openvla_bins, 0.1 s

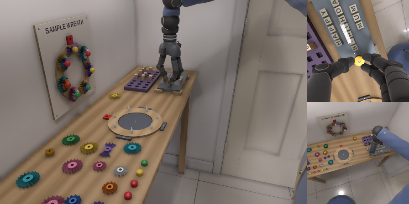R 74 -114 1137, 0 89 45, 73 30 -61, 15, tips 0 -19 176, 15 19 177, -15 18 178. Base. Camera 478, 0 -89 -45

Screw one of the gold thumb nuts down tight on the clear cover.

129 128 128 128 161 144 1 128 128 128 128 128 128 128 128 128 128 128 128
